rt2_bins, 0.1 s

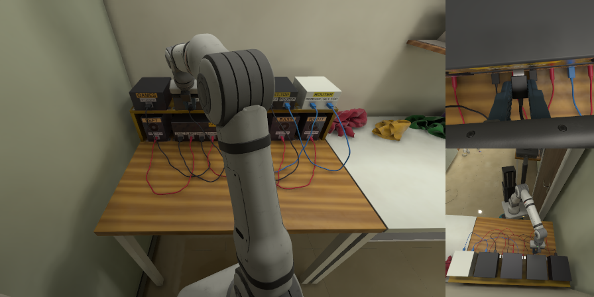R 692 -6 993, 36 -13 -93, -35 -94 0, 20. Base. Head -21 41. Camera 2 120 1359, 70 -27 -66, -36 -93 0

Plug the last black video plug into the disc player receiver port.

0 130 127 128 128 128 128 255 128 128 128 128 128
